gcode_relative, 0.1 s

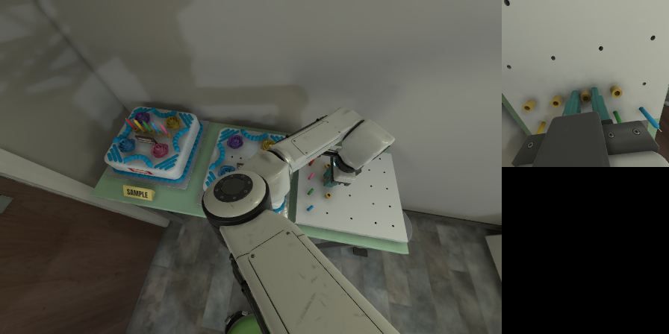R 772 -15 17, 0 0 -100, -100 0 0, 24. Base. Head 10 64. Camera 503 206 580, 43 8 -90, 17 -99 0

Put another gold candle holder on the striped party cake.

G91 G1 X0.5 Y-0.1 Z-0.7 A0.0 B0.0 C0.0 S21.4
